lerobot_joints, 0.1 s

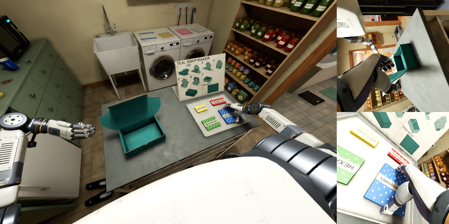R joints -29 57 19 79 77 -38 -21, 384 -630 13, -1 0 -100, 99 -11 -1, 96, tips 17 -18 119, 21 117 116, 4 118 117, -13 117 115, -28 112 96. L joints 32 38 -16 78 104 -103 -147, 528 235 184, 40 -68 -62, 86 51 0, 57, tips 15 -11 125, 21 -83 125, 4 -83 125, -12 -83 122, -27 -86 109. Torso joints 819. Base. Head -23 53. Camera 118 -29 682, 56 -23 -80, -39 -92 0
{"right_j1.pos": -28.7, "right_j2.pos": 57.5, "right_j3.pos": 18.5, "right_j4.pos": 79.5, "right_j5.pos": 76.8, "right_j6.pos": -37.5, "right_j7.pos": -21.3, "right_grip.pos": 100, "right_thumb_x.pos": 16.5, "right_thumb_y.pos": -17.5, "right_thumb_z.pos": 119.2, "right_index_x.pos": 20.6, "right_index_y.pos": 117.5, "right_index_z.pos": 116.3, "right_middle_x.pos": 3.6, "right_middle_y.pos": 117.6, "right_middle_z.pos": 117.2, "right_ring_x.pos": -12.7, "right_ring_y.pos": 117.4, "right_ring_z.pos": 115.4, "right_little_x.pos": -28.1, "right_little_y.pos": 112.3, "right_little_z.pos": 96.5, "left_j1.pos": 32.0, "left_j2.pos": 37.8, "left_j3.pos": -16.1, "left_j4.pos": 78.5, "left_j5.pos": 103.9, "left_j6.pos": -103.2, "left_j7.pos": -146.9, "left_grip.pos": 59, "left_thumb_x.pos": 15.2, "left_thumb_y.pos": -11.0, "left_thumb_z.pos": 124.6, "left_index_x.pos": 21.0, "left_index_y.pos": -83.0, "left_index_z.pos": 125.3, "left_middle_x.pos": 4.1, "left_middle_y.pos": -82.6, "left_middle_z.pos": 125.0, "left_ring_x.pos": -12.1, "left_ring_y.pos": -83.4, "left_ring_z.pos": 121.6, "left_little_x.pos": -27.4, "left_little_y.pos": -85.6, "left_little_z.pos": 109.1, "t1.pos": 818.9, "forward.pos": 0.0, "left.pos": 0.0, "turn_left.pos": 0.0, "pan.pos": -22.8, "tilt.pos": 52.8}

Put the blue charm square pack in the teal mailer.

{"right_j1.pos": -32.8, "right_j2.pos": 58.6, "right_j3.pos": 22.8, "right_j4.pos": 84.1, "right_j5.pos": 75.2, "right_j6.pos": -38.9, "right_j7.pos": -17.1, "right_grip.pos": 100, "right_thumb_x.pos": 16.3, "right_thumb_y.pos": 12.0, "right_thumb_z.pos": 125.4, "right_index_x.pos": 20.1, "right_index_y.pos": 98.3, "right_index_z.pos": 123.4, "right_middle_x.pos": 3.9, "right_middle_y.pos": 106.7, "right_middle_z.pos": 120.1, "right_ring_x.pos": -12.5, "right_ring_y.pos": 110.3, "right_ring_z.pos": 118.2, "right_little_x.pos": -28.2, "right_little_y.pos": 111.6, "right_little_z.pos": 97.4, "left_j1.pos": 31.9, "left_j2.pos": 37.9, "left_j3.pos": -16.0, "left_j4.pos": 78.6, "left_j5.pos": 104.0, "left_j6.pos": -103.2, "left_j7.pos": -147.0, "left_grip.pos": 59, "left_thumb_x.pos": 15.4, "left_thumb_y.pos": -10.8, "left_thumb_z.pos": 124.6, "left_index_x.pos": 21.0, "left_index_y.pos": -83.2, "left_index_z.pos": 125.3, "left_middle_x.pos": 4.1, "left_middle_y.pos": -82.6, "left_middle_z.pos": 125.0, "left_ring_x.pos": -12.1, "left_ring_y.pos": -83.6, "left_ring_z.pos": 121.6, "left_little_x.pos": -27.9, "left_little_y.pos": -85.3, "left_little_z.pos": 109.0, "t1.pos": 819.0, "forward.pos": 0.0, "left.pos": -0.1, "turn_left.pos": 0.0, "pan.pos": -22.9, "tilt.pos": 52.7}
